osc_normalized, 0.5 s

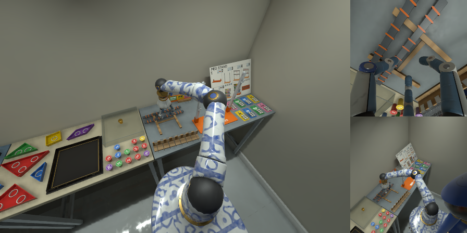R 619 -49 77, 5 -5 -100, -99 -16 -4, 52, tips 0 -34 146, 30 17 146, -30 17 146. Base. Head -22 48. Camera 13 121 738, 62 -25 -74, -38 -93 0

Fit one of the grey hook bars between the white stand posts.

[0.142, 0.004, -0.022, 0.086, 0.054, -0.217, 0.28, 0.000, 0.000, 0.000, 0.000, 0.000, 0.000, 0.000, 0.000, 0.000, 0.000, 0.000, 0.000, 0.000, 0.000]
